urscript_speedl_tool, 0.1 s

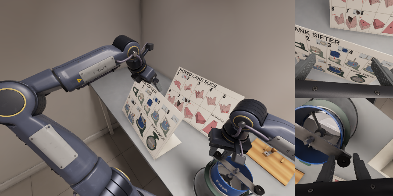R 264 494 235, 0 100 0, -97 0 25, 34. L 12 363 504, 35 87 35, 71 0 -71, 110. Base. Head 35 42. Camera 721, 0 67 74, 100 0 0

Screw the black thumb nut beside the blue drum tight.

speedl(in_tool([-0.003, 0.005, -0.002, -0.01, 0.00, -1.80]), a=5) # right
rq_move(254) # right
speedl(in_tool([0.000, 0.000, 0.000, 0.00, 0.00, 0.00]), a=5) # left
rq_move(0) # left
set_base([0.000, 0.000, 0.00])
set_head([0.00, 0.00])
